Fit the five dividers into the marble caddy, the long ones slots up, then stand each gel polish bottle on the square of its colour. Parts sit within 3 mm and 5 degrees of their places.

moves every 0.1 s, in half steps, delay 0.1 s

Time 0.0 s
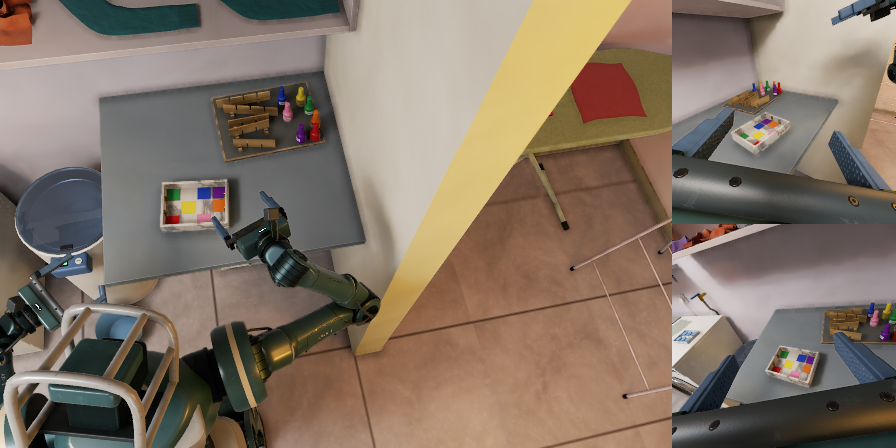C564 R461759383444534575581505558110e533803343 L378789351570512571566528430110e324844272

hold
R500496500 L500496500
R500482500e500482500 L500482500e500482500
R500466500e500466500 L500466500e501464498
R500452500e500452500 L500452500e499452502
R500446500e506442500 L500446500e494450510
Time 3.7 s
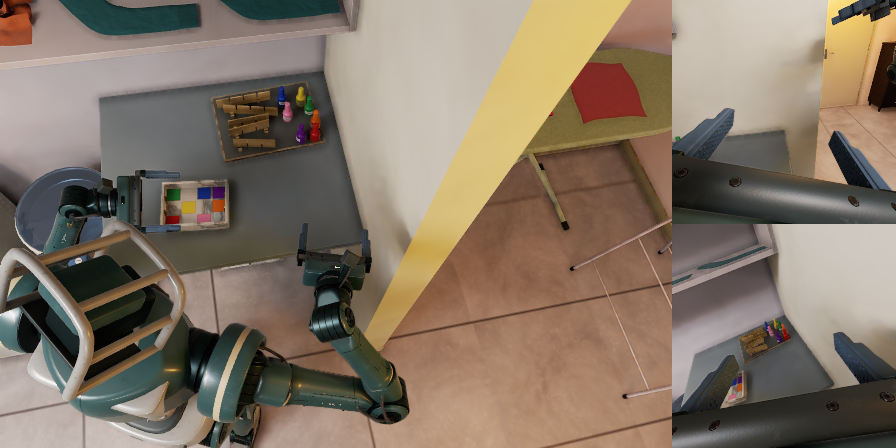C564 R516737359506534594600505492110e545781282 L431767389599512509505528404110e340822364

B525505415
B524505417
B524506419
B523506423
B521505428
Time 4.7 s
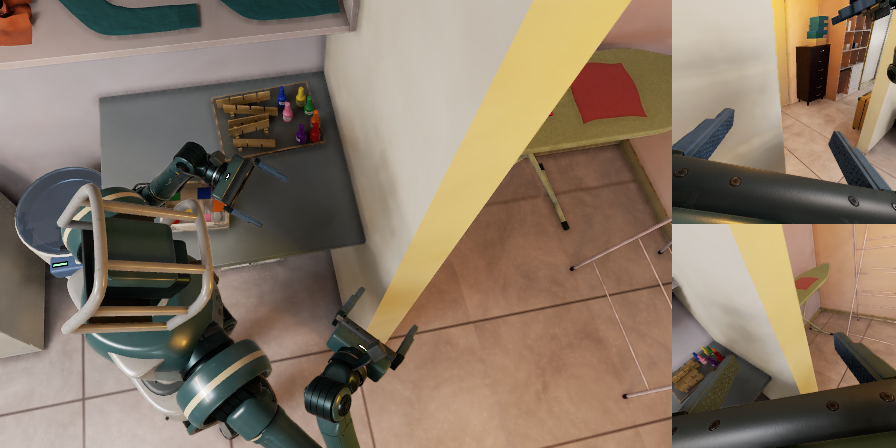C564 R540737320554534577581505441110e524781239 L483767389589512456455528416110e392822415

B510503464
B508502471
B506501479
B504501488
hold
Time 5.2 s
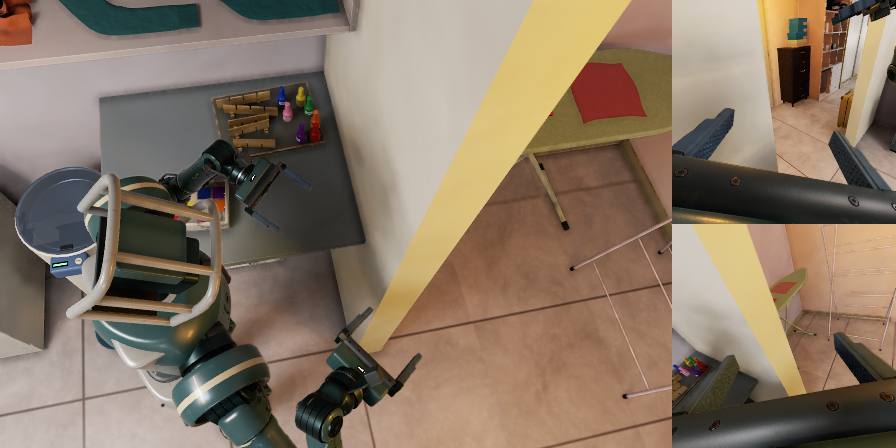C564 R542737310562534570573505432110e517781231 L493767385583512446445528421110e407822422

hold
hold
hold
hold
hold
L499502502500500500460
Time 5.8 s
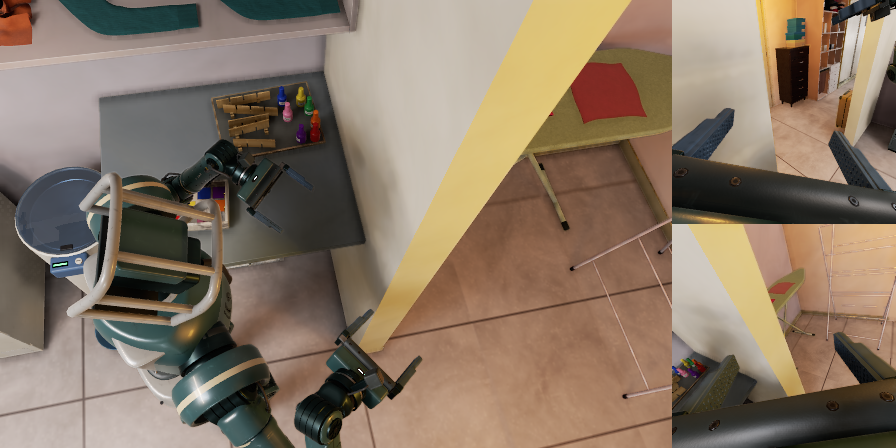C564 R542737309563534570573505431110e516781230 L495767385583512445444528422110e408822423

L495506514499498502460
L489514530499496504460
L480528557499492507460
L473540577499488510460
L467548593499486513460
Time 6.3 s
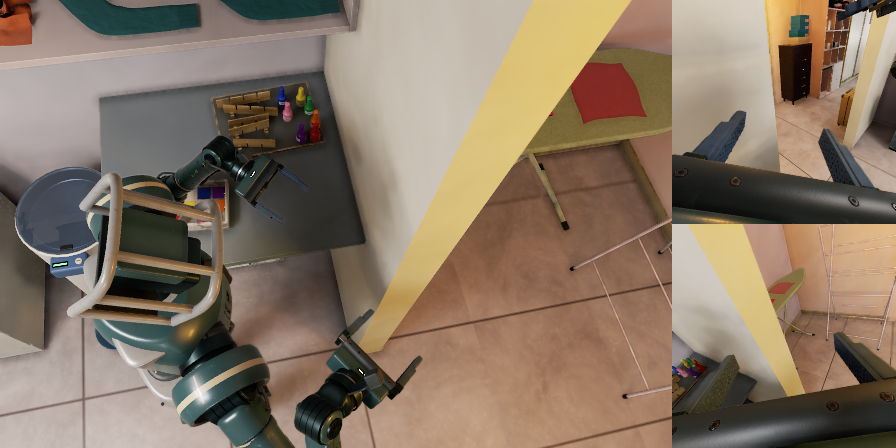C564 R542737309563534570573505431110e516781230 L493769389583514447445527421085e402822423

L464550599498486514460
L464552602497486513460
L463552600497484513463e451496483
L463552600498484514500e459496486
L463554600498484514500
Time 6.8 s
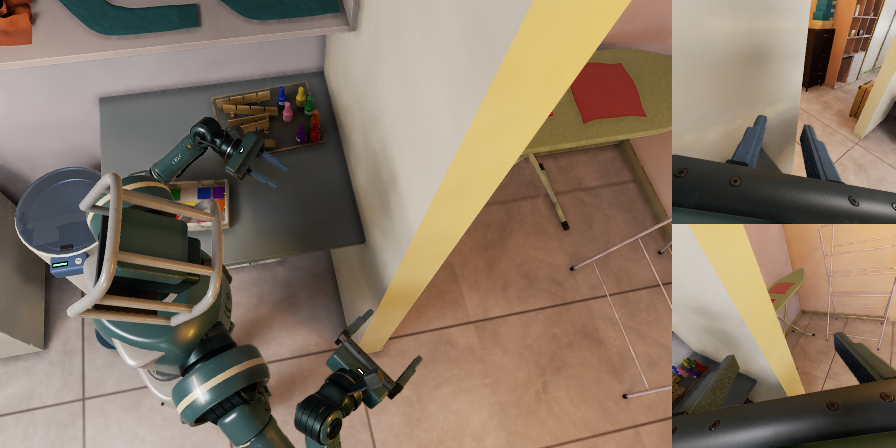C564 R542737309563534570573505431110e516781231 L484783416588524458454519414036e384821420

L464554602498486514500
L464552602498486514500
L464550602498484514500
L463552600498484514500
L463552600498484514500
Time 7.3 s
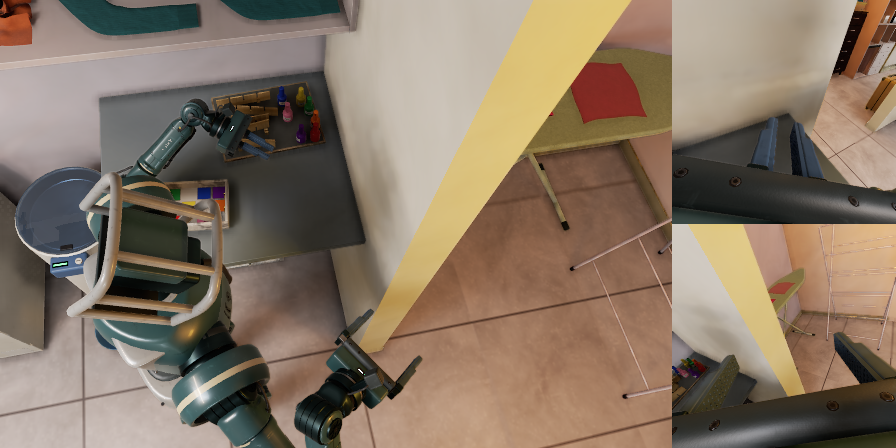C564 R542737309563534570573505431110e516781231 L474797443589535469463512408017e376818420

L464552599498484514500
L464552599497484516500e497484521
L464552602498484514500e502482525
L464552602498484514500e505480528
L463554600498484514500e505476531
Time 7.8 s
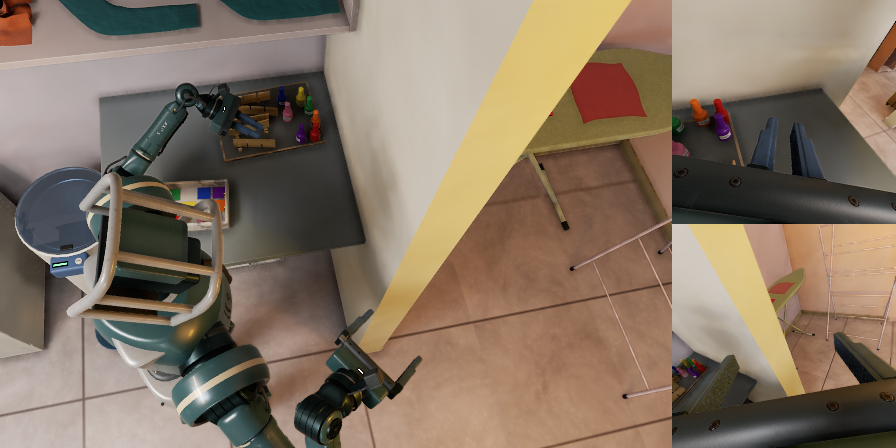C564 R542737309563534570573505431110e516781230 L465810469587545480475506403017e374813425

L463552600498484514500e509474535
L463552600498484514500e512472537
L464552599498484514500e518470540
L464552599498484514500e527468542
L465550594498486514500e534466543
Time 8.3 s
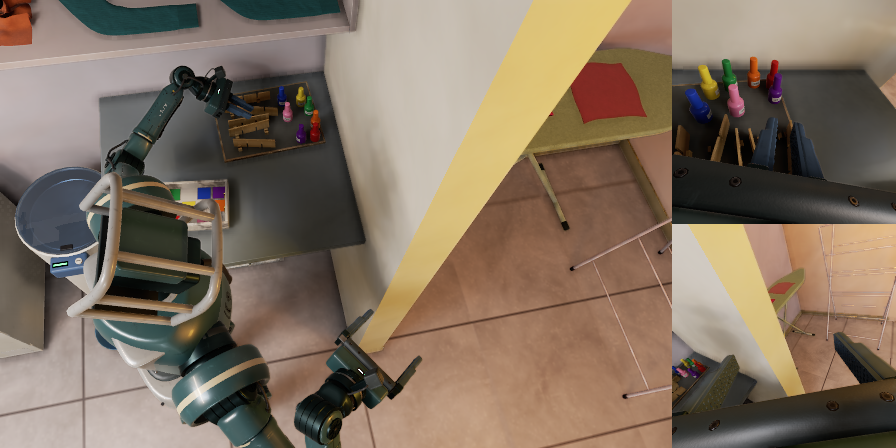C564 R542737309563534570573505431110e516781231 L456823492583555490486502401017e377806434

L469546587499486513500
L476536567499490510500
L485524545501492508500
L493512520
hold
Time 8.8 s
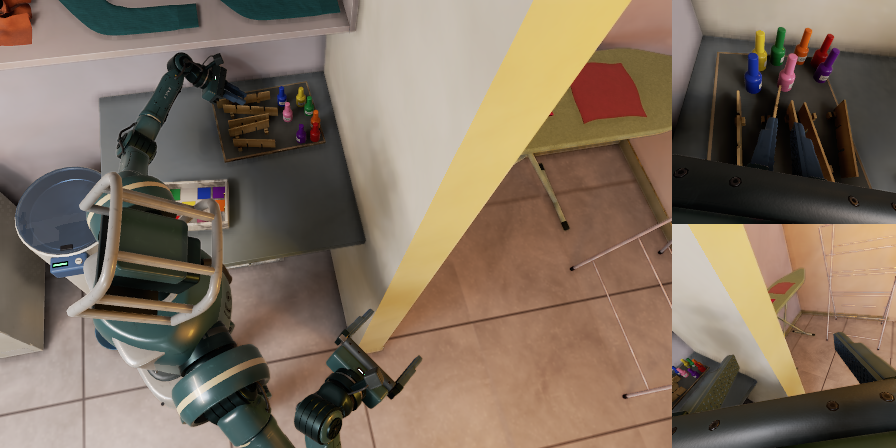C564 R542737309563534570573505431110e516781231 L448835515577564498497499400017e386798443

hold
hold
L506512502
L512526505
L517542505500500503500
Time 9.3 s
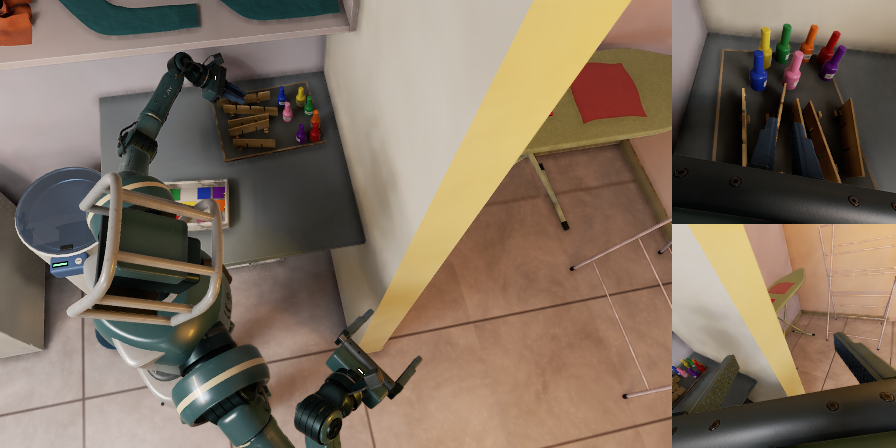C564 R542737309563534570573505431110e516781230 L448836515576565499498500400017e387798444

L521550503
L519546503500500503500
L514536502
L510522501
L504512501
